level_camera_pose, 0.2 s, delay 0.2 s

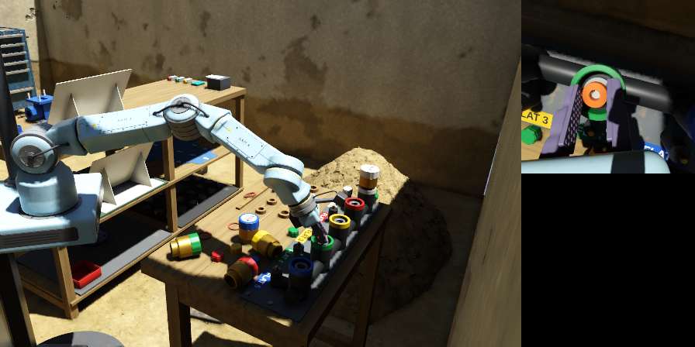R 168 568 893, 54 84 -6, -10 0 -99, 25. Base. Camera 674, 1 41 91, 100 -3 0
R542642473554584494490500401025 B500500500

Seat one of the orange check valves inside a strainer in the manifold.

R542642474553585495491500400028
